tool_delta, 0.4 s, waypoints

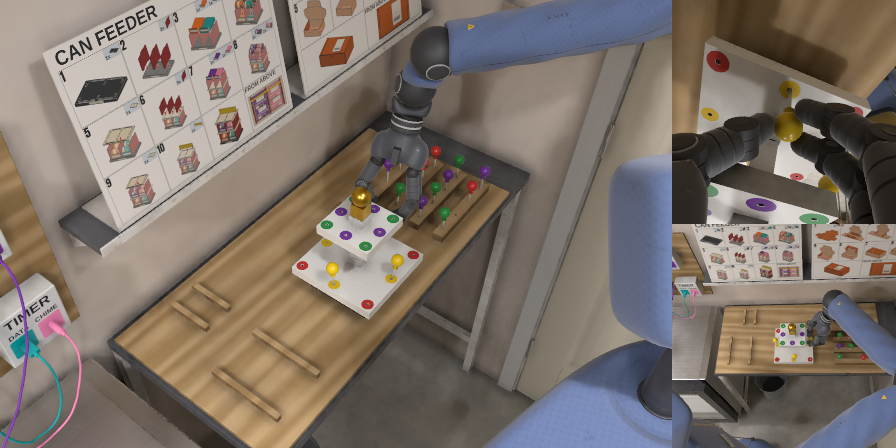R 103 944 973, -18 94 -29, 94 8 -33, 13, tips 0 -18 176, 15 18 178, -15 17 177. Base. Camera 1091, 1 71 70, 100 -1 0

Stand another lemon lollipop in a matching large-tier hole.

R502500506500500500510t500494500i500506500m500506500 B500500500
